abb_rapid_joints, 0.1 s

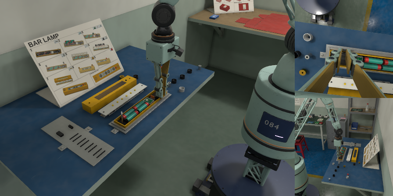R joints 57 31 132 2 17 -148, 329 -462 835, 0 1 -100, 100 -1 0, 13. Torso joints 47. Base. Camera 1061 3 1408, -66 -49 -58, -60 80 0
MoveAbsJ [57.3,30.9,132.2,1.6,17.3,-148.4], vmax, fine, tool0;
g_MoveTo 12.7;
Set_torso [47.2];
Set_base [0.0,0.0,0.0];

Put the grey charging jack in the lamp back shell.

MoveAbsJ [57.3,31.2,132.5,1.7,16.2,-148.5], vmax, fine, tool0;
g_MoveTo 0.1;
Set_base [0.0,0.1,0.0];
